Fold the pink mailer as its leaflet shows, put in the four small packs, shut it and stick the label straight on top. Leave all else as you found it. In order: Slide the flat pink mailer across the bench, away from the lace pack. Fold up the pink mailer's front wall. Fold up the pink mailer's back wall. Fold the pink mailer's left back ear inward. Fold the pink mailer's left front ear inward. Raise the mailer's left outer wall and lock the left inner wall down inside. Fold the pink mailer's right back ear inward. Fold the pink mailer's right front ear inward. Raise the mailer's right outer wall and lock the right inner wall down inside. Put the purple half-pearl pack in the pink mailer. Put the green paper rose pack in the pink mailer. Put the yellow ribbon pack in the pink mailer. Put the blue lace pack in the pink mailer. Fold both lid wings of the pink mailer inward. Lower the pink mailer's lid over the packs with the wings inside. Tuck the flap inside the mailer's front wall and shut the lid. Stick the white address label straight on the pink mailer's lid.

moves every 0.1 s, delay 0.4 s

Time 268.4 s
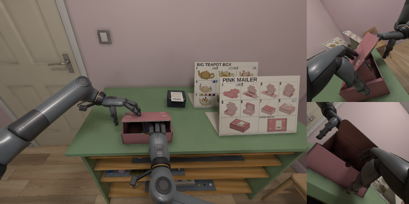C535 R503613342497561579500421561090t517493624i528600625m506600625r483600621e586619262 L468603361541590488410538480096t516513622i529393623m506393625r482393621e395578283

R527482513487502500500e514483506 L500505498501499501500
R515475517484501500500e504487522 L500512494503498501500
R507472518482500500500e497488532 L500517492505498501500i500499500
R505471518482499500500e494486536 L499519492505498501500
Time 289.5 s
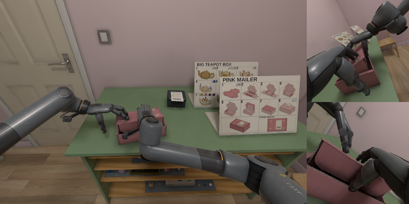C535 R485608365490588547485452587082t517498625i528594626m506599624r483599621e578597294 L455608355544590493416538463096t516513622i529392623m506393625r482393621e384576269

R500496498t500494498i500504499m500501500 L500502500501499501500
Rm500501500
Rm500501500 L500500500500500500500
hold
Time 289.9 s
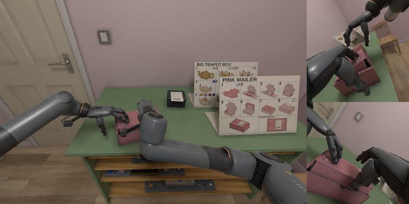C535 R487596357491589545485454588077t517501625i528594626m506597624r483598621e580594296 L455610354542591498415538463096t516513622i529395624m506393625r482393621e382576267

hold
R500496497498500500500m500499500 L500502500501500501500
R501493494497500499500 L500505499502499501500
R501495495498500499500 L500508497504498502500
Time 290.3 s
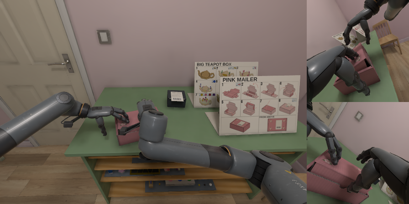C535 R487596357491589544485455588085t517496623i528597625m506598624r483598621e580593296 L455610354542591498415538463096t516513622i529394624m506393625r482393621e382576266

L500510497505498502500
L500511497504498502500
L501512498504498502500i500501500
L501513498504498502500
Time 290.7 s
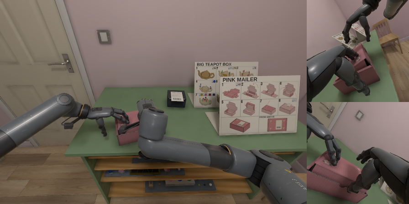C535 R487594355492591542485458589085t517496623i528597625m506597624r483598621e580593297 L455612354541591501415538463096t516513622i529394623m506393625r482393621e382577266

L500512498504498503500i500499500
L500508499
L500505500500500501500m500504501r500501500
hold
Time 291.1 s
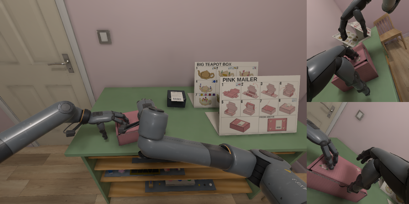C535 R487594355492591541484458589085t517496623i528597625m506597624r483598621e579593297 L455616353538592509415538463096t516513622i529395624m506392624r482393621e380577262

Lm500506501
R502501504t500504500i500497500m500497500r500498500 L500501500m500506502r500501501
R513502518501502500500t500506500i499494500m500495500r500496500 L500487500i500501500m500507502
R526504532503504500500t500506500m500495500r500495500 L499472501m500507502
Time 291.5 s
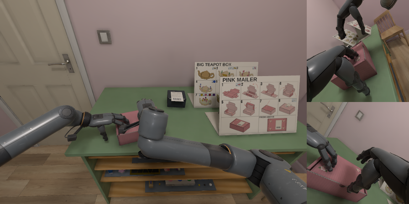C535 R487594355492591541485458589085t517496623i528597625m506597624r483598621e579593297 L455618353537592513415539463096t516513622i529393623m506390624r482392621e380578261

R532505537504505500500t500505500i499495500m500495500r500495500 L492470505499499500500m500502500
R532504537504504501500t500505500m500498500r500495500e517495494 L484478508499497498500i500499500m500498499
R531504537504504501500t500511500i500494500m500497500e515494495 L474489513499496497500m500497499e498494498
R532505538504505500500t500501500i500499500e512495496 L469496515499495497500
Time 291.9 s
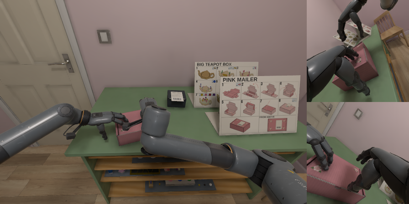C535 R492594360493590543486457589076t517500623i528593625m506594624r483595621e581593296 L455614353536592512415538463096t516513622i529394623m506395625r482393621e380577260

R531505537504505500500m500499500 L480499510
R531504537504504500500 L494500503500499499500m500499500
R533505537504504500500
R532505537504505500500t500499500
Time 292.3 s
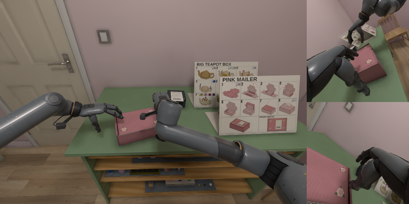C535 R506596378495588548493452587063t517509623i527587625m506590624r484590621e588591294 L446606357538592513418540458096t516513622i529393623m506394625r482393622e378573260

R531505537504505500500e500496502 L500500500
R531504537504504501500e498495504
R531504538504504501500e495497505
R529504535504504500500e493497506
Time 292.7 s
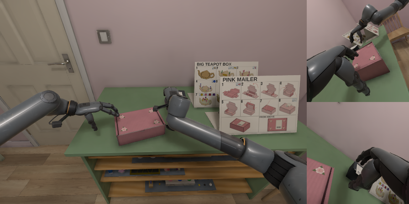C535 R520598395499585553499447585067t517505623i527589625m506589624r484589621e591589293 L443606359539591513420541457096t516513622i529394623m506393624r482393622e378573260

R518502521 L500500500
R505501506501501500500
hold
R499499499
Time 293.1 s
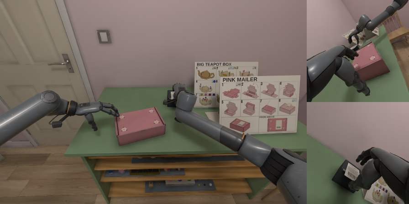C535 R534600412502582557505442582067t517505623i527589625m506589624r484589621e590588294 L443606359539591513420541457096t516513622i529394623m506393625r482393622e378573260

hold
hold
hold
R499499498
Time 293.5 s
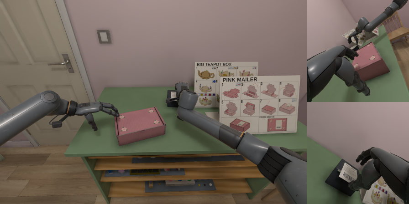C535 R537601415503581559506441581067t517505623i527589625m506589624r484589621e588587295 L443606359539591513420541457096t516513622i529394623m506393624r482393622e378573260

hold
R501500500
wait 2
R500517502t500506500i499494500m500495500r500495500
R501532505
